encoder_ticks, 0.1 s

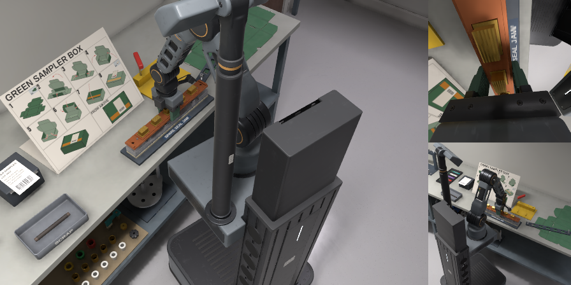R joints -13 19 134 0 27 -93, 371 70 65, -1 0 -100, -96 -27 1, 44. Torso joints 490. Base. Camera -544 569 1168, 50 -38 -77, -59 -81 2
1903,2265,3575,2046,2359,990,44,490,0,0,2048

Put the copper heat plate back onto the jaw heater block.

1903,2266,3575,2048,2357,986,34,490,0,0,2048
